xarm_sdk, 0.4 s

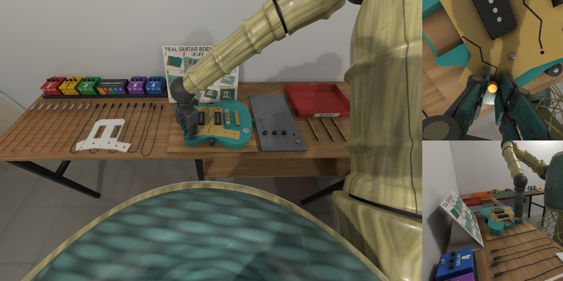R 544 156 81, 0 0 -100, -59 -81 0, 19. Base. Head 7 55. Camera 122 8 636, 57 7 -82, 12 -99 0
arm.set_servo_cartesian([544.2, 156.1, 81.3, 179.9, -0.1, -36.4])
arm.set_gripper_position(142)
base.move(0.0, 0.0, 0.0)
head.move(6.8, 55.0)

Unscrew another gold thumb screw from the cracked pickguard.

arm.set_servo_cartesian([544.1, 156.2, 81.5, 179.9, 0.0, -66.6])
arm.set_gripper_position(7)
base.move(0.1, 0.0, 0.0)
head.move(6.8, 54.9)
